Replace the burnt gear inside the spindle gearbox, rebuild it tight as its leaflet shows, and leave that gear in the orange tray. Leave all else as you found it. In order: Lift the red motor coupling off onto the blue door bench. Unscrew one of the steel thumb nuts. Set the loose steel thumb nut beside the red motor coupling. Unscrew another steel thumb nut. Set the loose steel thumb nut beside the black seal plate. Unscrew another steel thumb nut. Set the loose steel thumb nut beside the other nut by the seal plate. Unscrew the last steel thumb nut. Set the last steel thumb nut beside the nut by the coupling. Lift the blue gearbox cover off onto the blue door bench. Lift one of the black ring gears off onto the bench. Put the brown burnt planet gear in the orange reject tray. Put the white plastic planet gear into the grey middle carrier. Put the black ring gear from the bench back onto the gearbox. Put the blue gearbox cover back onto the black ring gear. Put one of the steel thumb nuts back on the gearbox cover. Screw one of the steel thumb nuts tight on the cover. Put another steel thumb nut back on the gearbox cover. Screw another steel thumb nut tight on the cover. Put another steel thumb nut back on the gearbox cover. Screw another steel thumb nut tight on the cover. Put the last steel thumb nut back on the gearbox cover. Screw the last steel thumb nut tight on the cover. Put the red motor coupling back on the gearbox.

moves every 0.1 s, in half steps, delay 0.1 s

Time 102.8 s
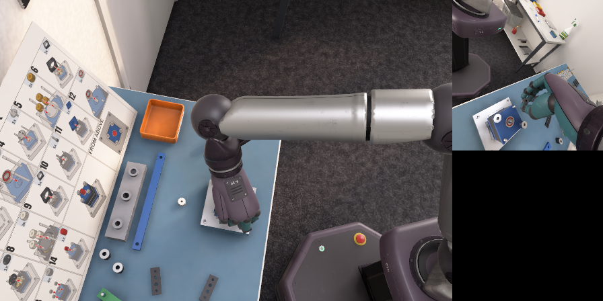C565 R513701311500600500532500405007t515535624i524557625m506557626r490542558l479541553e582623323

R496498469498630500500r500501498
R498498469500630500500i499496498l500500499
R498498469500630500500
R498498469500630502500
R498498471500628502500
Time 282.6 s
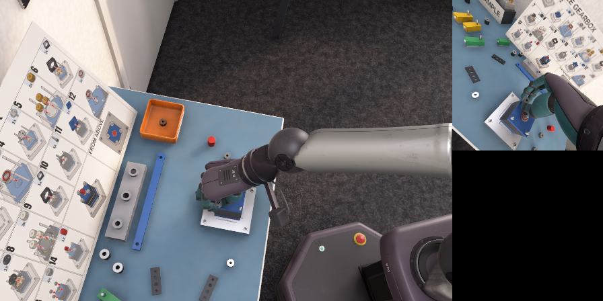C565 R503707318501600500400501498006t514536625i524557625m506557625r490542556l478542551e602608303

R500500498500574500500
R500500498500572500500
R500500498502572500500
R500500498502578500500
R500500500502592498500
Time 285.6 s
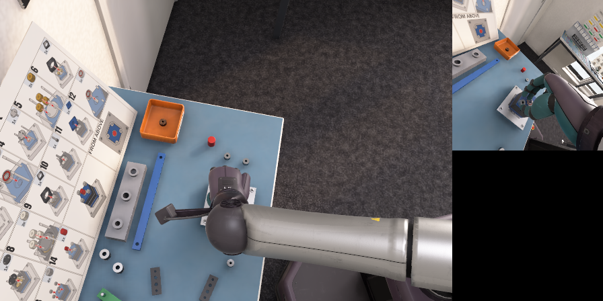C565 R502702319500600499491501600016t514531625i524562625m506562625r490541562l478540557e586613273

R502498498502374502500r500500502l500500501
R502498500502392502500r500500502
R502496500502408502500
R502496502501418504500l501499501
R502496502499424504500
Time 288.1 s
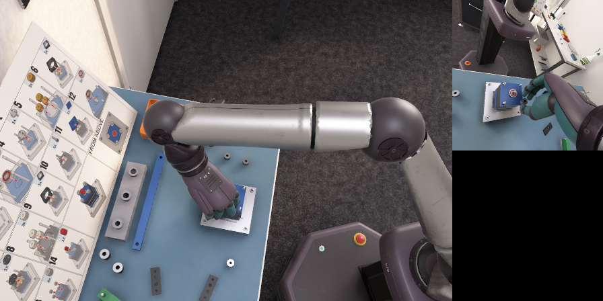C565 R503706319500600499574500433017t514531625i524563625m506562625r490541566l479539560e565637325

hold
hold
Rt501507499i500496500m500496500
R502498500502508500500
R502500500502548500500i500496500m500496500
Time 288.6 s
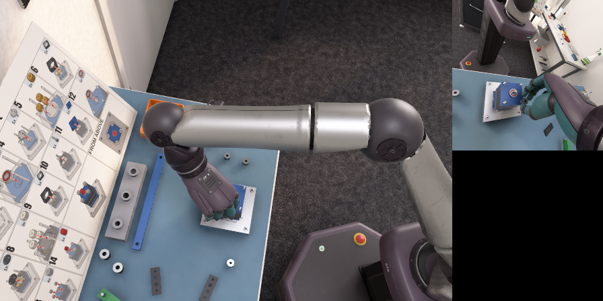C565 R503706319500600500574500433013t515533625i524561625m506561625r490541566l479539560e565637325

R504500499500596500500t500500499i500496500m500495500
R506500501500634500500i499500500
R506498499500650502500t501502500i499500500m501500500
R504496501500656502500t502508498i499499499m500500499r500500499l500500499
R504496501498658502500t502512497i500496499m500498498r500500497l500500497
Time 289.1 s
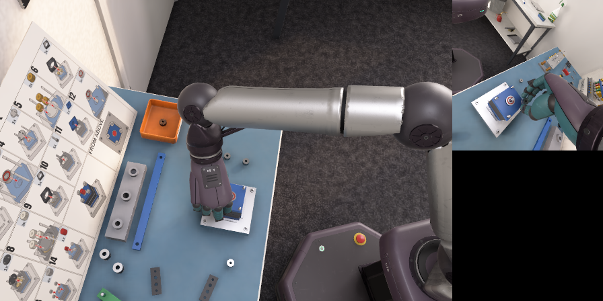C565 R503706319500600501511501401011t514533625i523559625m506557626r490541566l479539560e575629327

R504498499498658502500l501500497
R504498499498658502500r500500497
R504498499500656502500r500500497l501501497
R504498499500650502500i499497499
R504496499502630502500t503509498r500500497
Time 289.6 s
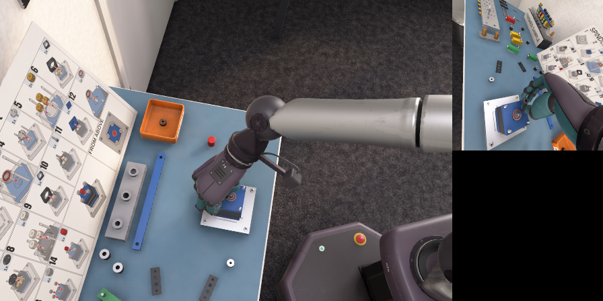C565 R503707319501600500416501446008t514535624i524558625m506558625r490541561l479540555e595613314

R504496499502608502500r500500497l500500498
R504496499502590502500
R502498498502580502500i499495498m500496498r500501497l500500498
R502498498502576502500
R500498498502574502500
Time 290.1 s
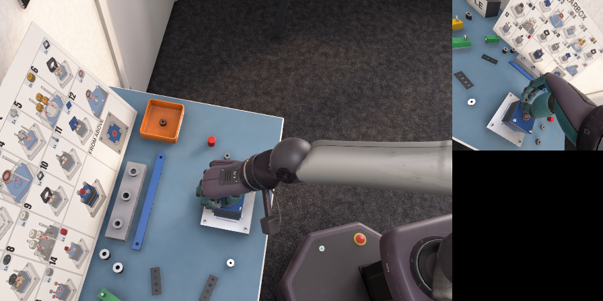C565 R503707319501600500401501515008t515536624i524559625m506558625r491541558l479540552e602607296

R500496498502574502500t502507498r499501499l500501499
R500496498502572502500
R500498498502580500500
R500496500502594500500
R500496500502606500500
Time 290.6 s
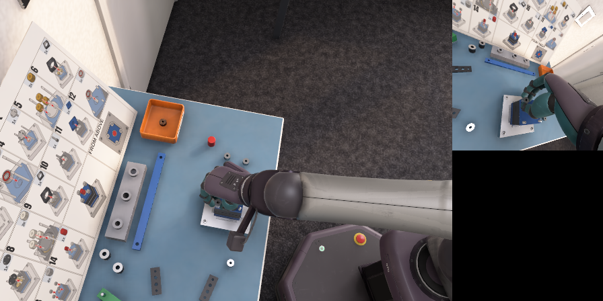C565 R503707318500600499422501563007t515536624i524559625m506558625r490542556l479541551e599608283

R500496500502624500500
R500496500504638501500
R500496500504650499500
R500496500502654498500
R500496500502656500500e371592474
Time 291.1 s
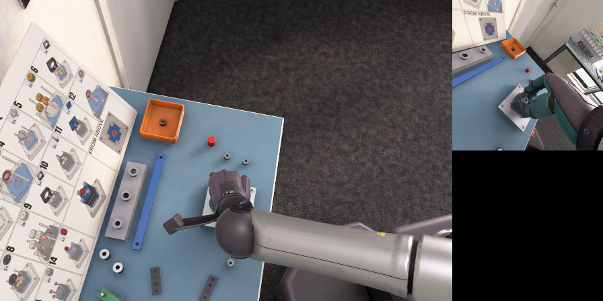C565 R503706318500600499503501600008t515535624i524559625m506558625r490542556l479541551e584616266

R500496500500656500500
R500498500500656498500
R502498502498654498500
R502498502498618498500
R502496500498572498500t501507498i499496499m500497499r500501499l500501500
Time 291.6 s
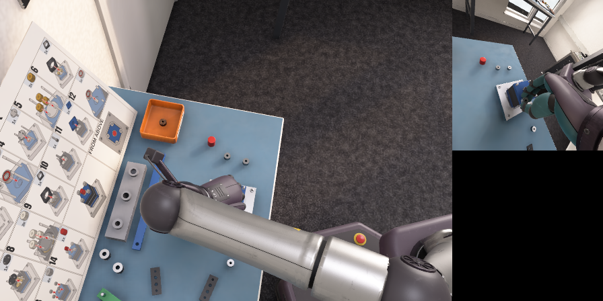C565 R502707318499600501590501543008t515535624i524559625m506558625r490542556l479541551e559635266

R502496500498534498500t500503500i500498500m500499500
R504494501498516500500t500499500i500501500m500501500r500499500l500499500
R504484501t500497500i500503500m500503500r500499500l500499500
R502474500500500500500i500504500m500504500
R502474500500462500500m500503500
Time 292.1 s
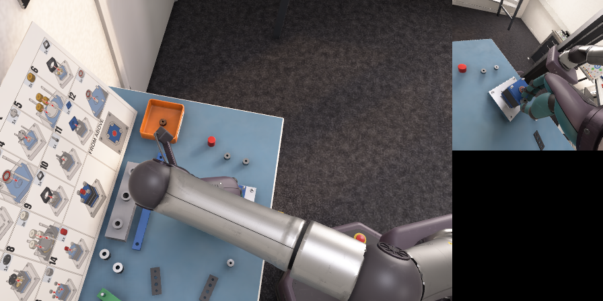C565 R503705318500600500598500521012t515533625i524560625m507559625r490541556l478541551e554639271

R502482500500412500500t500498500i500501500r500499502l501500502
R502492500500372500500t500499500m500501500r500499504l501498503
R502496500500352500500r500499507l501499505
R502498500502344500500r500500506l500499503
R502498500502340500500r500500504l500500502
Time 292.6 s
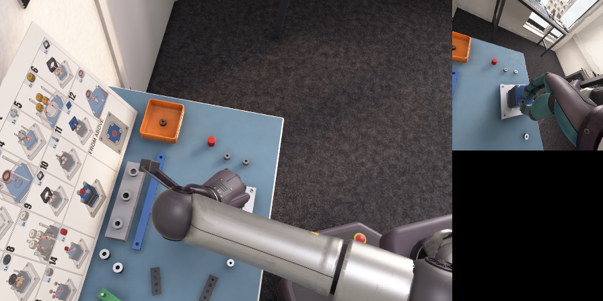C565 R503703319499600499562501578016t515531625i524562625m507562625r490540561l479539555e565630264

R502498498502340500500r500500502l500500502
R500500498502342500500r500500502
R501500496502352500500r500500502
R501500496502366502500l501500502
R503500496502380502500
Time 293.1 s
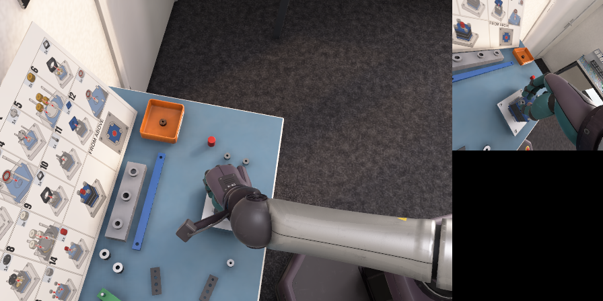C565 R503703319501600499459501591016t515531625i524562625m507562625r490540565l478539558e590612270

R502498498502396502500
R502496500502410502500l500500501
R502496502499420504500
R502496502500424502500
R501496504500424502500
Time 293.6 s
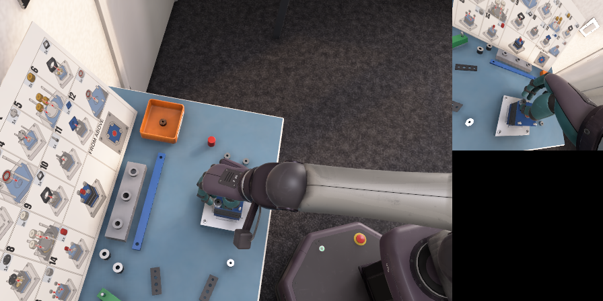C565 R503703318501600500410501544016t515531625i524562625m507562625r490540566l479539560e601607284

R502496502500424502500
R502496502499424504500
R500496502497422504500
R500498500498408502500
R500498500498388502500
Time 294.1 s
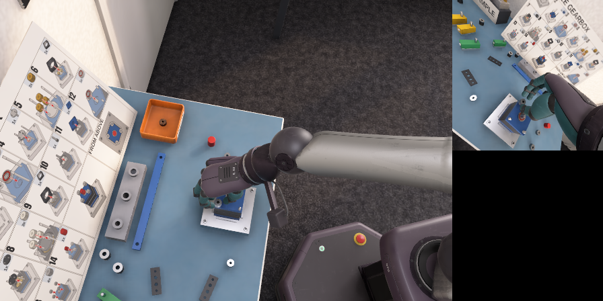C565 R503703318501600501400501491016t515531625i524562625m507562625r490540566l479539560e602607296

R500498500498368502500
R500496502498354502500
R500498502498346502500
R502498502496344501500
R504500503496344499500
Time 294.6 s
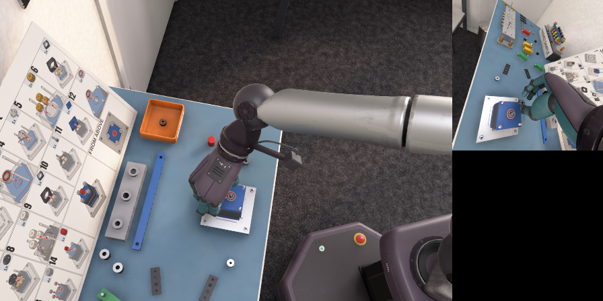C565 R502702318500600501450501413016t515531625i524562625m507562625r490540566l479539560e590614312

R505500503498344498500
R504500503500342498500
R504500503500342498500
R502508500501370496500
R502520500501418496500
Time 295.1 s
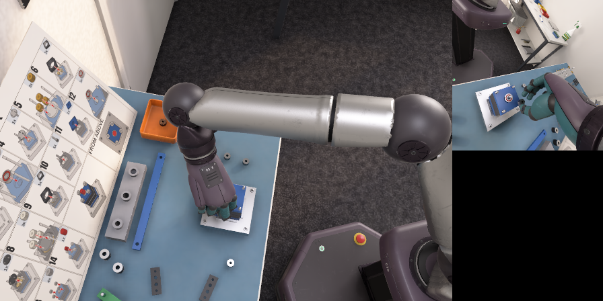C565 R502702319498600500555501417016t515531625i524562625m507562625r490540566l479539560e570630322

R502524500
R504518501
hold
hold
hold
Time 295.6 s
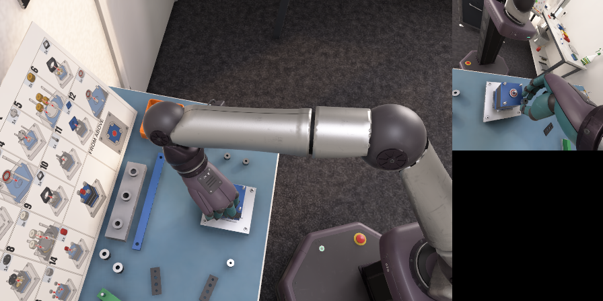C565 R503706319500600499574500433016t515531625i524562625m507562625r490540566l479539560e564636321

hold
Rt500506500i500495500m500496500
R502498498502508500500
R502500498502548500500t500506500i499495500m500496501
R502500498500596500500t500500499i499494500m500495500
R504500501500632500500t500506498i499498499m500499499
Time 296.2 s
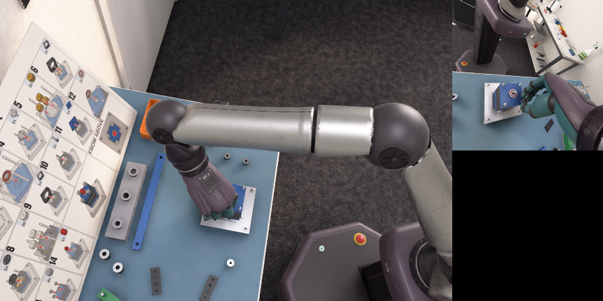C565 R502706319500600501565501424010t515534625i524558626m507559626r490540566l479539560e565635322

R504498501498650502500t501510497i499497499m499498498r500500498l500500498
R502498500500656502500t502512497i499498498m499498498r500500497l501500497
R502498498500658502500
R503498496500658502500i499496498m500496498r500500497l501501497
R503496496500656502500m500497499r500500497
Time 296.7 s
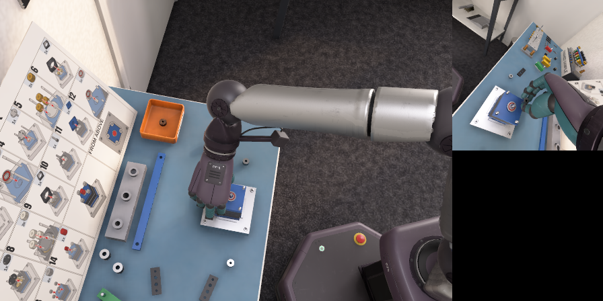C565 R503707319501600501467501406007t514535624i524557625m506558625r490540563l479539557e582621320

R504496499500654502500l500500498
R504498499500650502500r500500497l500500498
R502496498499630504500
R502496498501608504500r500501497l500501498
R502498498502588502500
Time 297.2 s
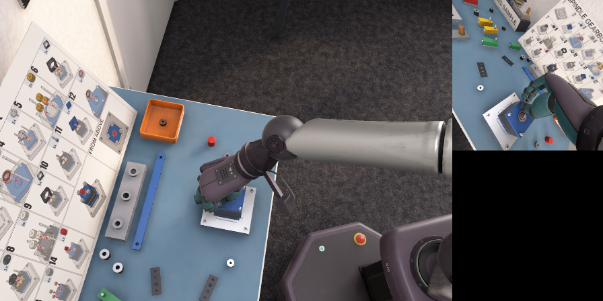C565 R503707319501600500402501480007t514536624i524557625m506558625r490540559l479540554e598609303

R502498498502580502500
R500498498502576502500t502508498m500496498r500501498l500501498
R500498498502574502500
R500498498502574502500
R500498500502574500500r499502499
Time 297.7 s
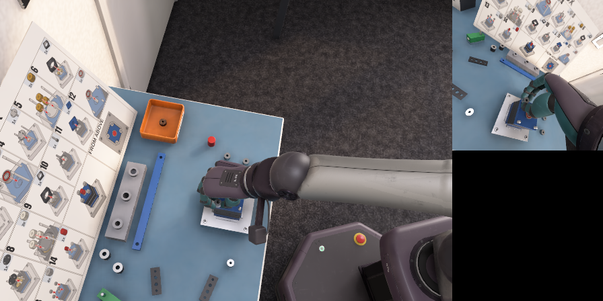C565 R503707318501600499407501535007t514537624i524558625m506559625r490541556l478542551e601607289

R500498500502584500500
R500496500502598500500
R500496500504612501500
R500496502504628501500e419558384
R500496502504642499500
